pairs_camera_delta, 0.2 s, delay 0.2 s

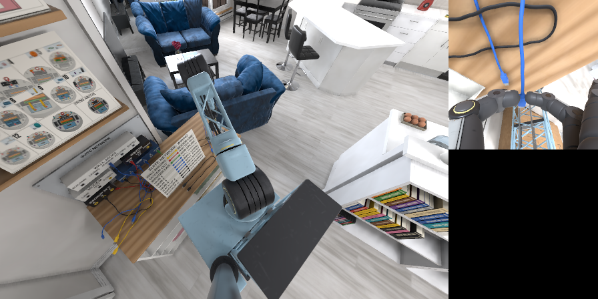R -66 -69 1230, 12 81 58, 98 -19 6, 7, tips 0 -17 158, 30 121 160, 0 13 161, -30 123 159. Base. Camera 1899, 0 -54 -84

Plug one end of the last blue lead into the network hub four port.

position x=-25 y=-81 z=-50 rotation rx=+3.5 ry=-17.4 rz=-23.8 grip=-7 thumb thumb_x=+0 thumb_y=+8 thumb_z=-4 index index_x=+0 index_y=+5 index_z=-6 middle middle_x=+0 middle_y=-13 middle_z=-7 ring ring_x=+0 ring_y=+4 ring_z=-4 | base forward=+0 left=+0 turn_left=+0.0
